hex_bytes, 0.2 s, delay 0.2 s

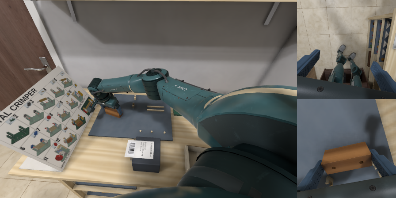R -205 544 532, 11 96 25, -92 0 38, 96. L -466 296 -59, 0 100 0, 32 0 95, 110. Base. Head -42 41. Camera 595, 0 66 75, 100 0 0

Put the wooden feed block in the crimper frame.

7FF7FE800803806801388800800800800800800000800800800800800
